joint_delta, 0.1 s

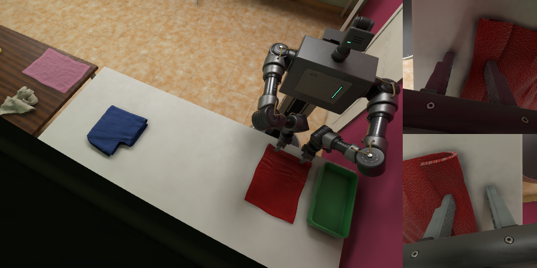R joints 88 -7 -121 122 -70 -24 128, 336 -39 17, 15 0 -99, -99 0 -15, 42. L joints 89 5 -125 131 -67 -30 122, 341 121 17, 15 0 -99, 99 0 15, 42. Torso joints 744. Base. Camera 1048 -227 1272, -41 -20 -89, -45 90 1

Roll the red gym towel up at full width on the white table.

R500502501497501501496494 L499503500496502500493494 B500500500
